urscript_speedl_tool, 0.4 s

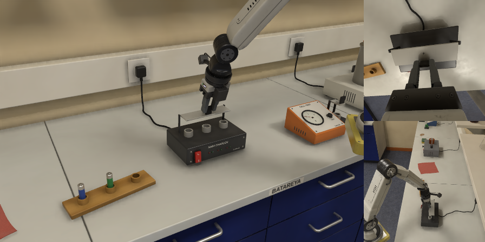R 79 387 867, -15 95 27, 88 1 47, 20. Camera 1387, 0 45 90, 100 -1 0

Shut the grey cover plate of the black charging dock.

speedl(in_tool([0.000, 0.000, 0.001, -0.01, 0.00, 0.00]), a=5)
rq_move(131)
